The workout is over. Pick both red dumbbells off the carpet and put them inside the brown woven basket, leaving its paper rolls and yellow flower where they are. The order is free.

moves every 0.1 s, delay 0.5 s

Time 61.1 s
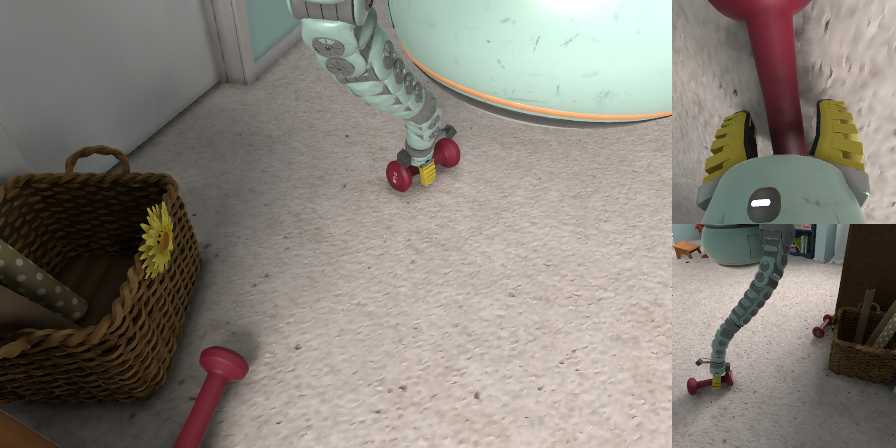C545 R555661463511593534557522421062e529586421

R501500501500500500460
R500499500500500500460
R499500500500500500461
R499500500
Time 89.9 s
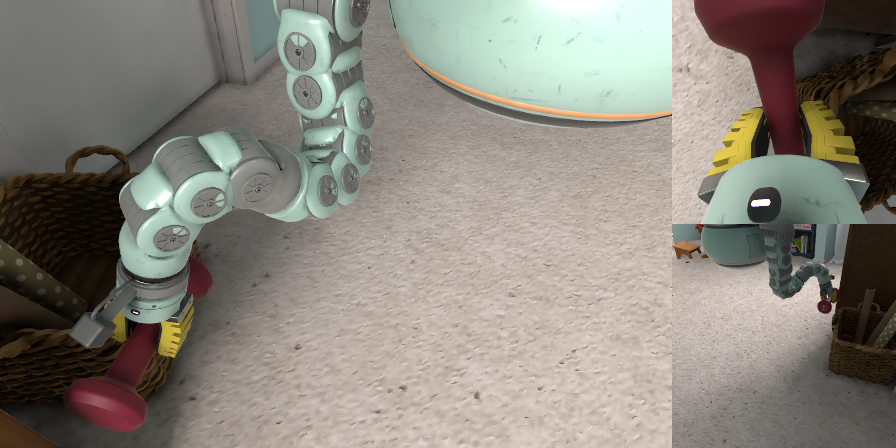C545 R443605316467593485407470520031e490575342

R461472537502498503500e464462500
R460480537502497503500e459479510
R457488539502497503500e454492520
R455497539501497503500e454503528
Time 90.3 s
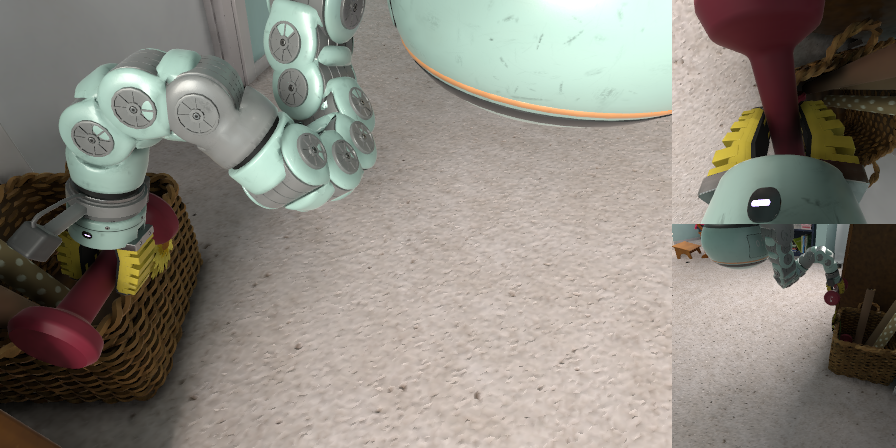C545 R434587326467593484406469517031e487557331

R455505538501496503500
R457516536500496503500e464520539
R461525532500496503500e473525541
R468536527500496503500e480532539
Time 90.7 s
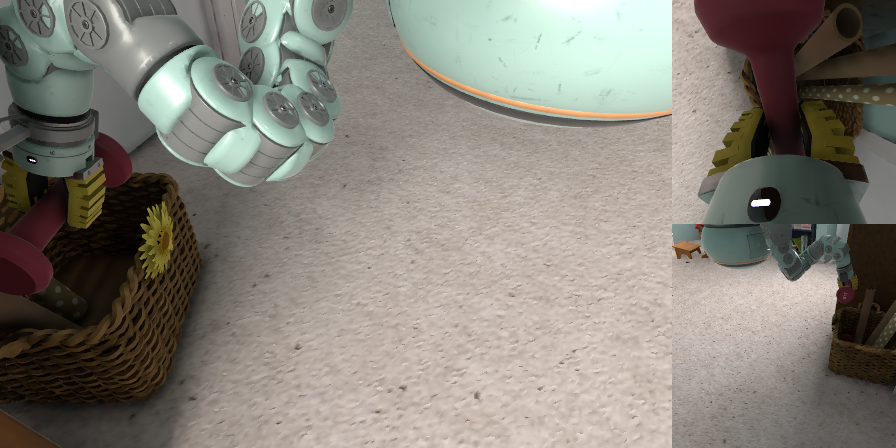C545 R419577340465592485407467512031e471543330

R476543521499496502500e489532532
R484544513498497502500e496527524
R490541506e500523516
R494537502499499502500e504520510
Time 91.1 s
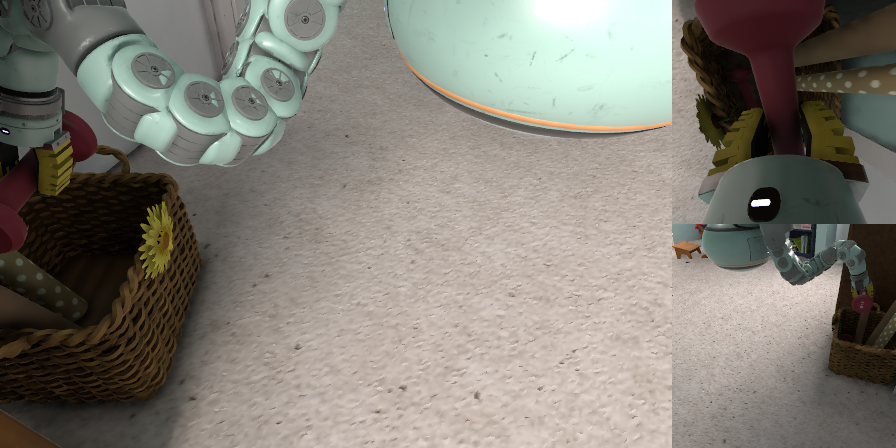C545 R402580355463591484407463506031e453546343

R497536500
R498535499
R499535499
R499536500
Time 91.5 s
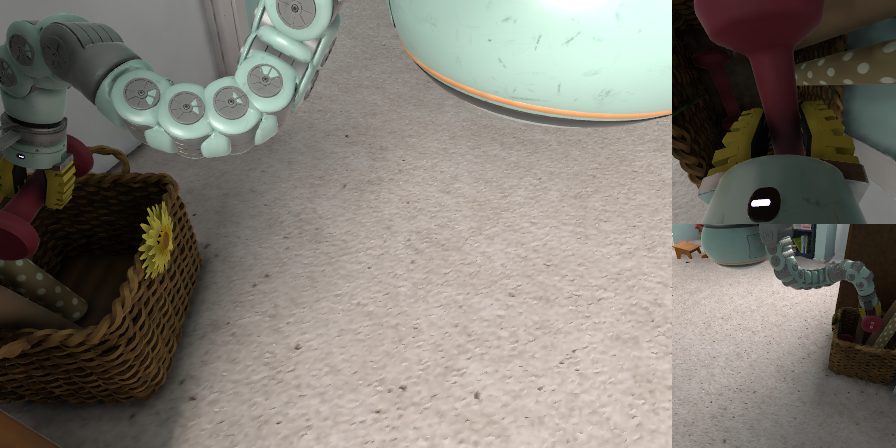C545 R391597365461591482408461501031e447559358

R500536501
R498535503
R498534503
R500534505
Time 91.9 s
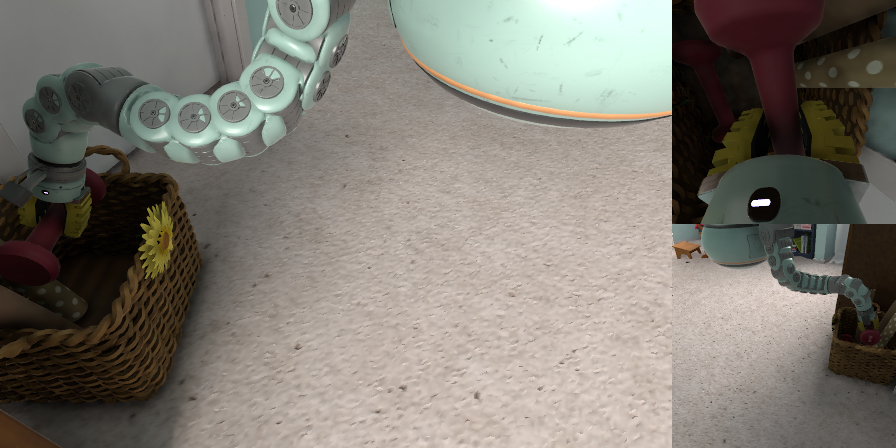C545 R390613366460590482408460500031e448567362

R501531506499500500500
R501526506
R500520504
R500515502
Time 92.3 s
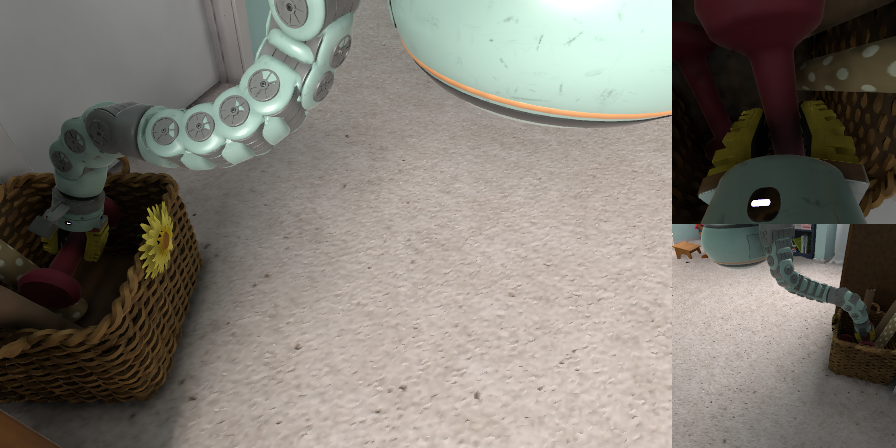C545 R390629367460590482409459500031e449575367

R500512499
R498510499500500500500
R499510499
R499510498
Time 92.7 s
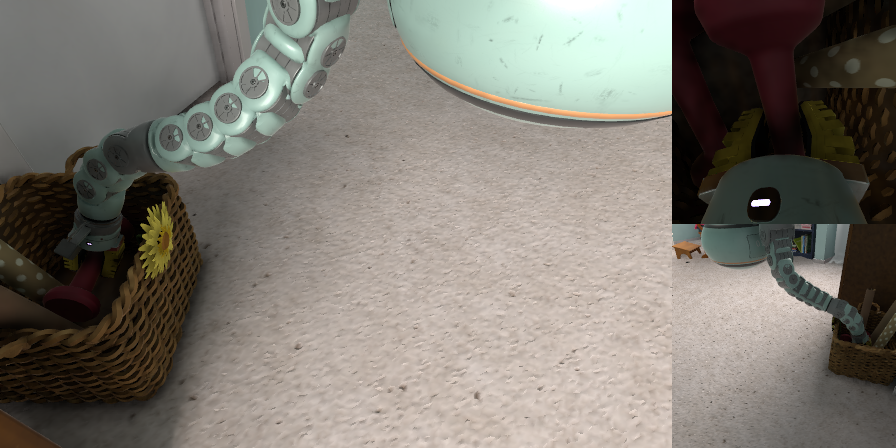C545 R390643369460590481409460499031e448580375

R499509500
R499508500500501499500
R498507500
R497505499
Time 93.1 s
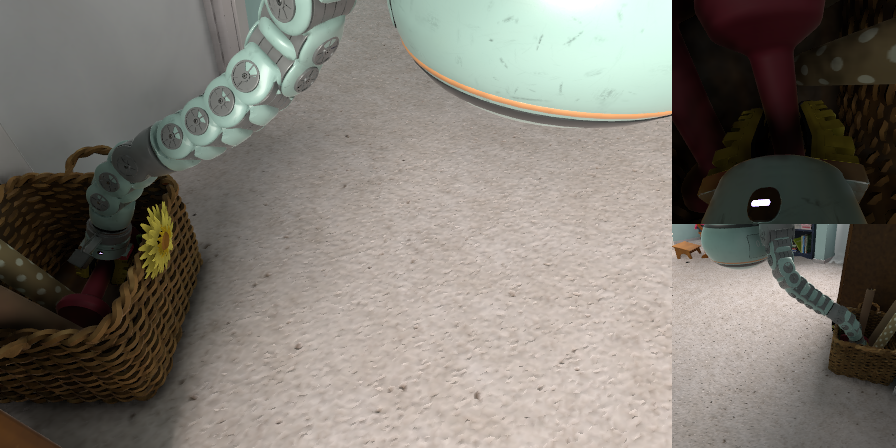C545 R390650370460590481409459500031e446581380

hold
hold
hold
R498498501
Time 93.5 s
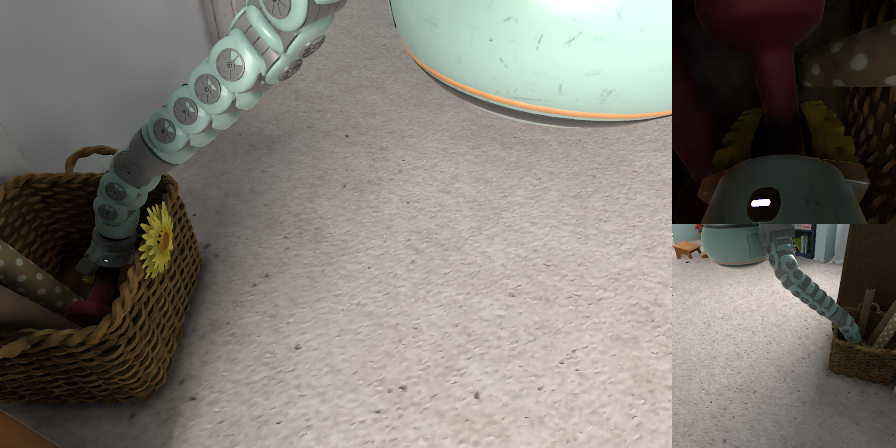C545 R391655370460590481409459500031e441580384

hold
R496500500500500501518
hold
hold
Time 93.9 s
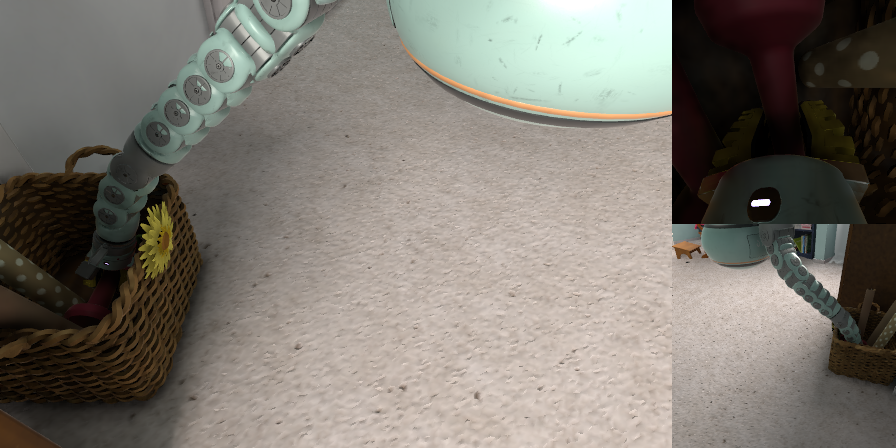C545 R390657370461590481408460500031e439580384

hold
hold
R502501501
hold
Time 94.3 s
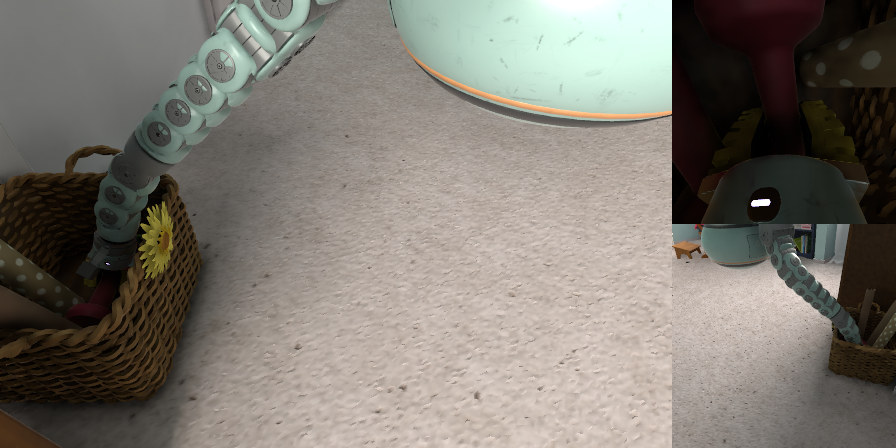C545 R391657370460590481409460500031e439580384

hold
Re504505496
Re508508494
Re508509494
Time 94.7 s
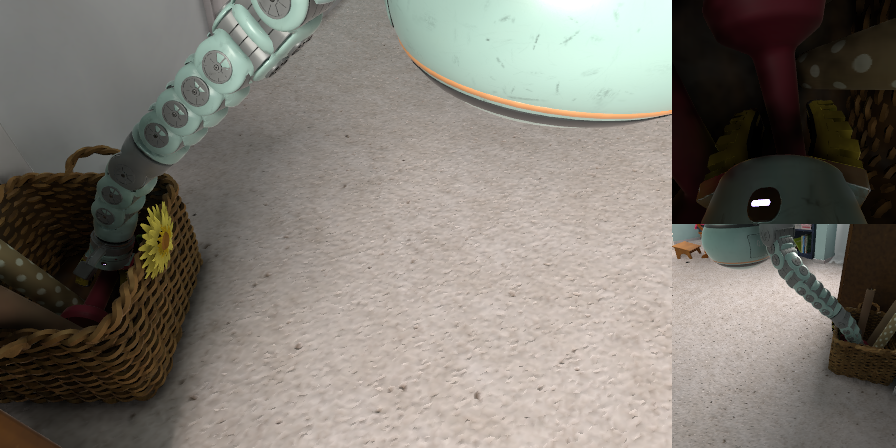C545 R389656370460590481409459500047e439580384

R500501499499500500500e505507495
Re504505496
R499500499500500500500
hold
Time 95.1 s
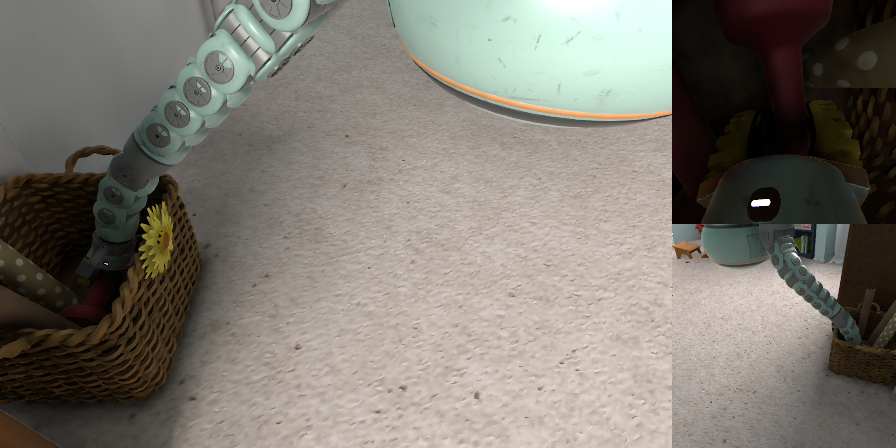C545 R390657370460590481409459500047e440581383

Re503504497
hold
hold
hold
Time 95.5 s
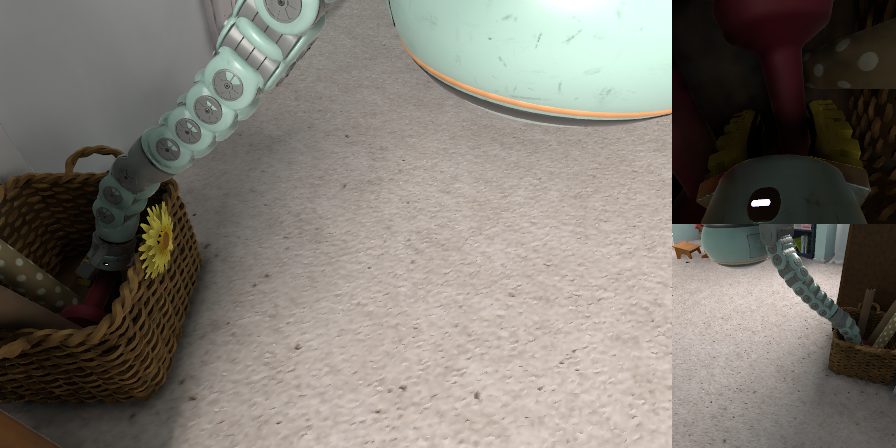C545 R390657370460590481409460500047e442584381

hold
hold
hold
hold
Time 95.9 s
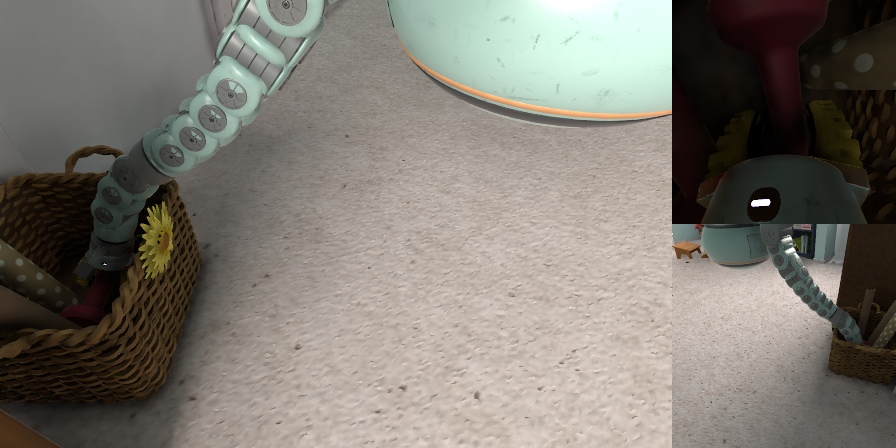C545 R390657370460590481409459500047e443585380

R501500500500501500500
Re501499495
hold
hold
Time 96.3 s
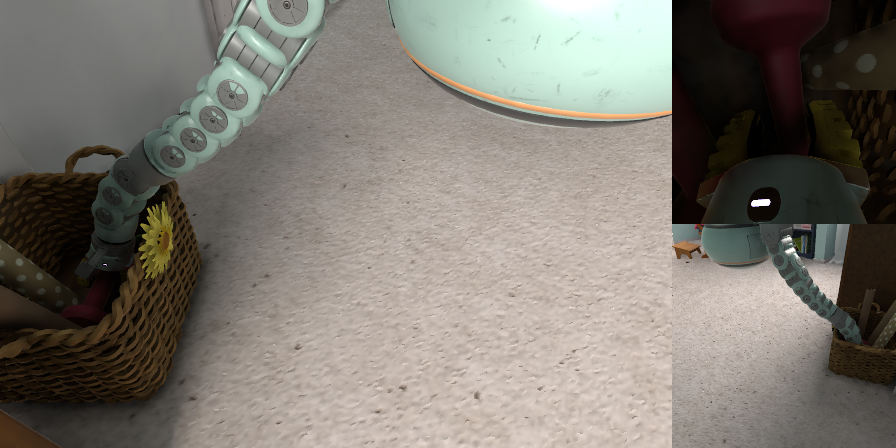C545 R390657370460590481409459500047e443585380

R496496499
Re496496497
R499500501
Re495494496
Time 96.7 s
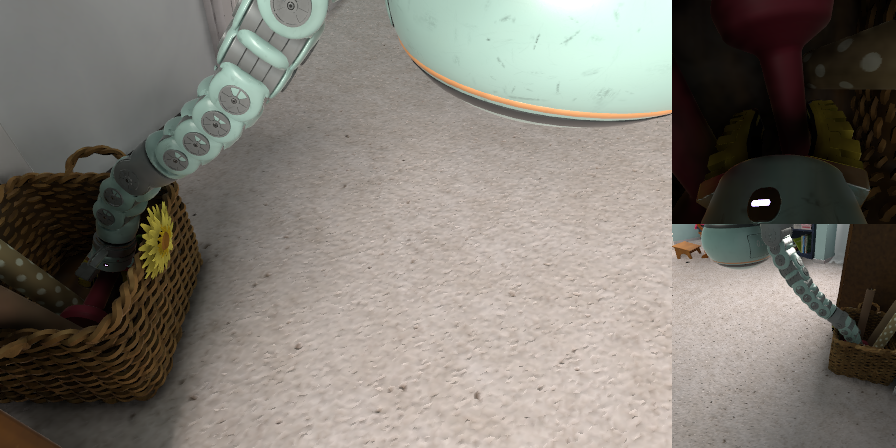C545 R391658370461590481408460500047e444585380

R500500501
R503495502500501500500
R507488504e518503508
R509480507e522501517
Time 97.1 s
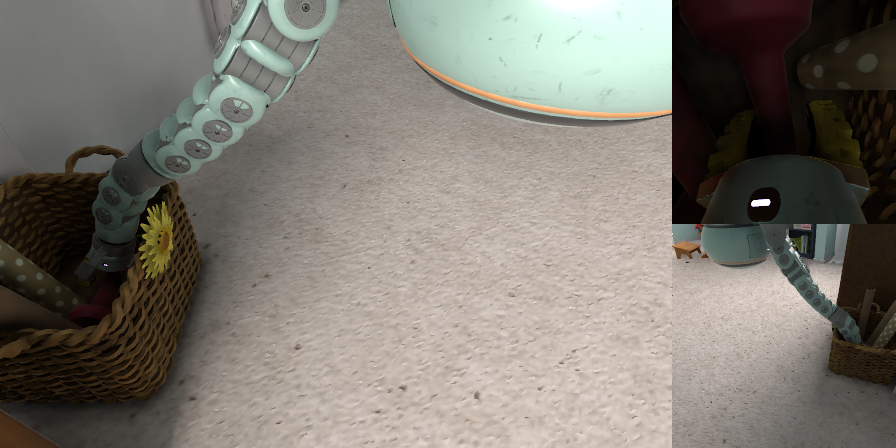C545 R390657370460590481409459500047e443584379

R507471507500500501500e519496526
R506466505e517492528
R503464503
R500464501
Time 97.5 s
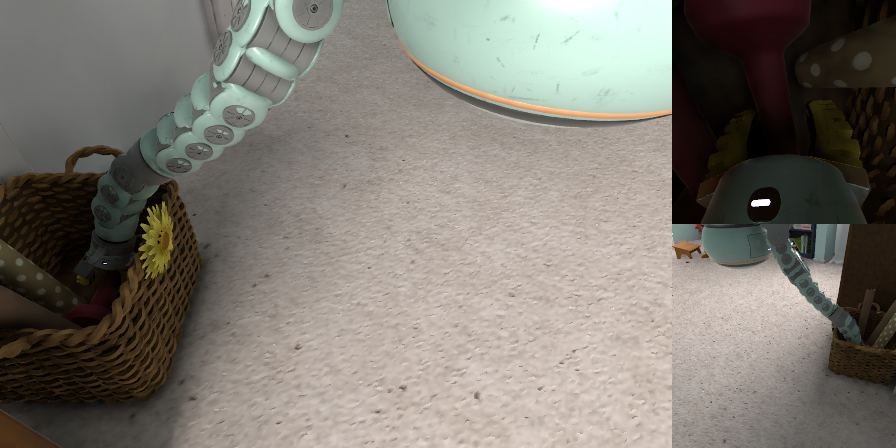C545 R390655370460590481409459501047e443583378

R499464501
R499463500
R500464502
R499464502
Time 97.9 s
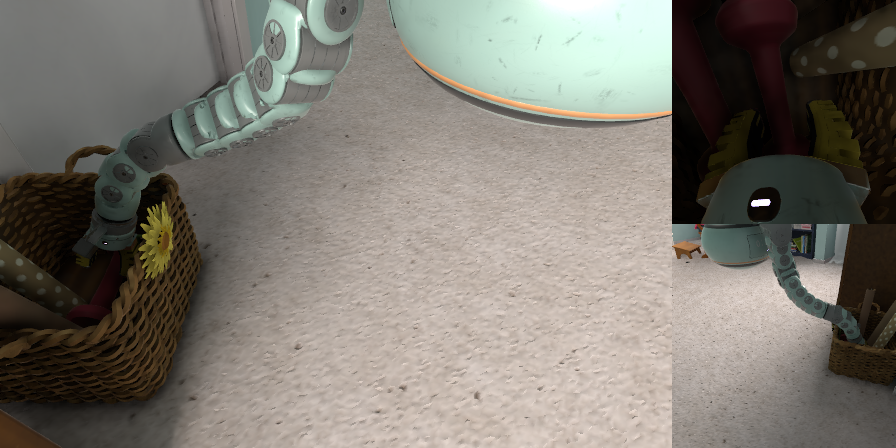C545 R394643372460590481409459500047e451582387

R499464502
R499464501
R499464501e497486507
R499463501
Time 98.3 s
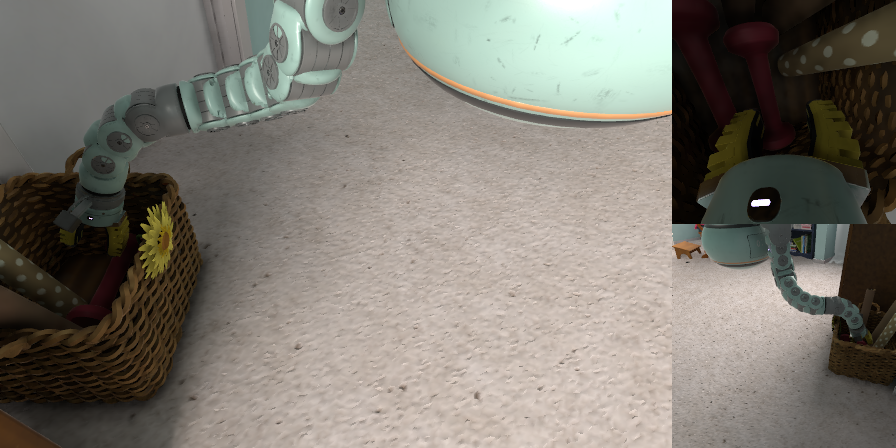C545 R394629372460589481409459500047e453576394

R498462502
R498463502
R499465502
R499467501
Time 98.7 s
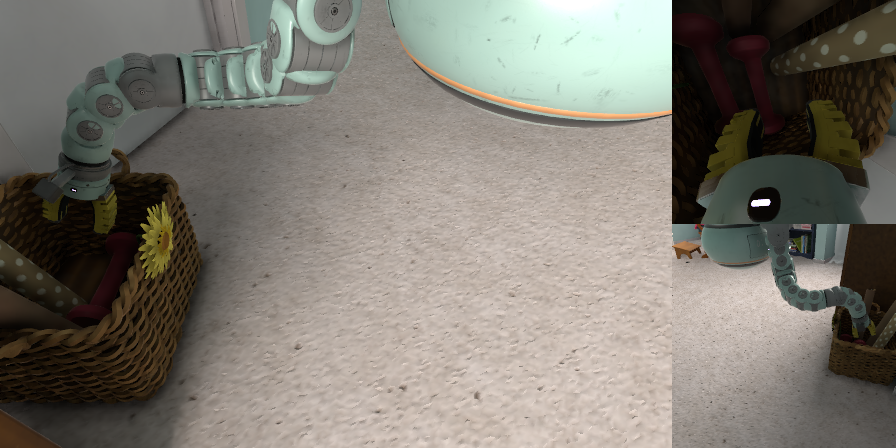C545 R394614372460590481409459500047e452569399

R499473501
R499481501
hold
hold
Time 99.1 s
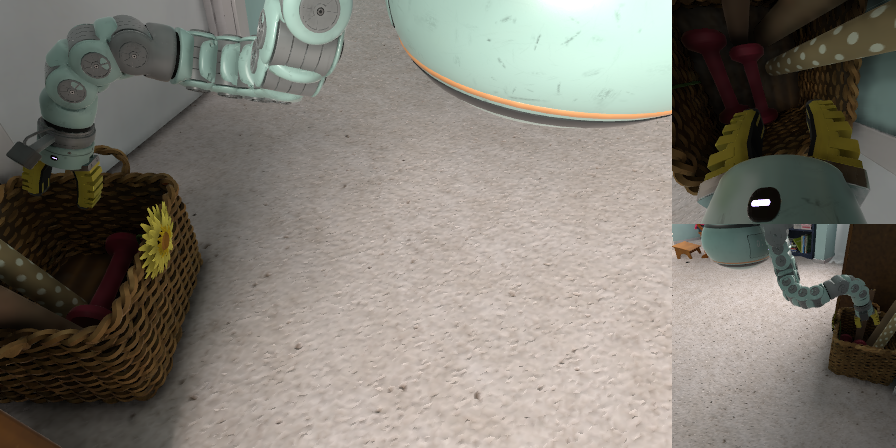C545 R394600372460590481409459500047e450562401

hold
hold
hold
hold
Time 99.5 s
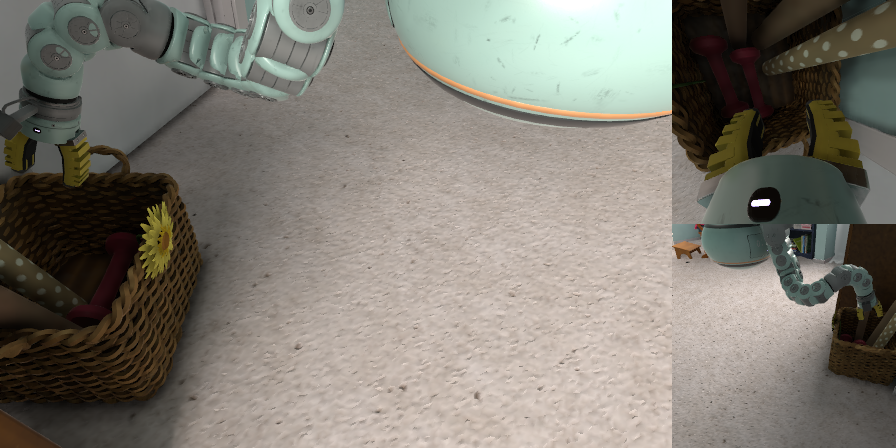C545 R394590372460590481409459500047e448557402

hold
hold
hold
hold
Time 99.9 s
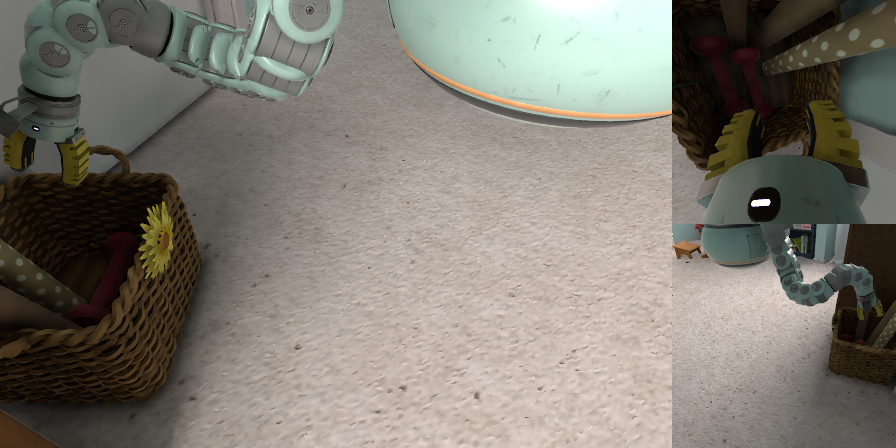C545 R394590372460590481409459500047e447557402

hold
hold
hold
hold
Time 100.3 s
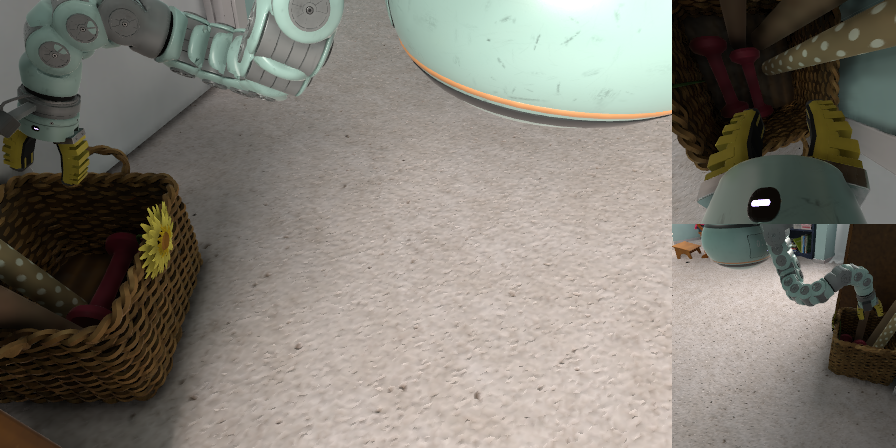C545 R394590372460590481409459500047e447557402

done
